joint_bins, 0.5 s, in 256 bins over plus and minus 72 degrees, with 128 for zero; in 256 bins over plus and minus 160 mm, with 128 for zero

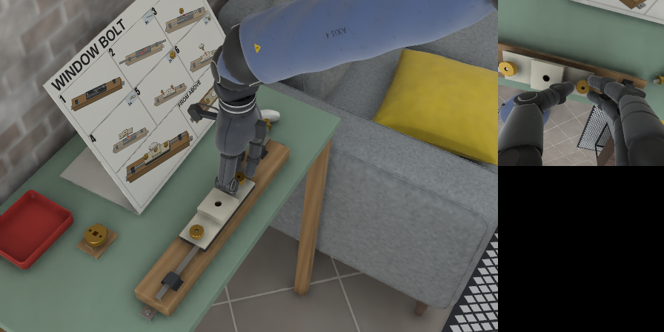R joints -27 144 -27 96 -19 40 -135, 627 -785 71, 0 1 -100, -17 -99 -1, 23, tips 0 -24 176, 15 21 178, -15 22 177. Torso joints 449. Base. Camera 466 -67 992, 12 -62 -77, -98 -19 0

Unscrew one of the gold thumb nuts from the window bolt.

135 115 143 126 98 123 215 42 128 128 128 128 130 128 128 128 128 128 128 128 128
